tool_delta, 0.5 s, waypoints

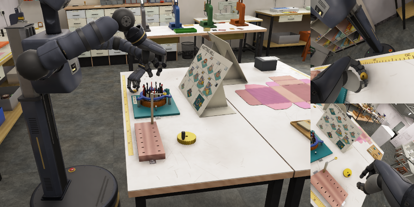R -13 310 949, 0 100 0, 92 0 39, 4, tips 15 33 125, 16 61 125, 6 43 74, -10 40 66, -21 39 59. L -145 612 1557, 0 100 0, 79 0 61, 18, tips 15 -30 124, 23 -63 125, 6 -64 125, -10 -40 60, -21 -40 55. Base. Camera 629, -1 41 91, 100 3 0

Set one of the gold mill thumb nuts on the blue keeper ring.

R501500499500500500501t500499500i499500500m500500500r500501499l500500499 L492501475500500476487t501491498i499505499m500504498r500499497l500499498 B500500500
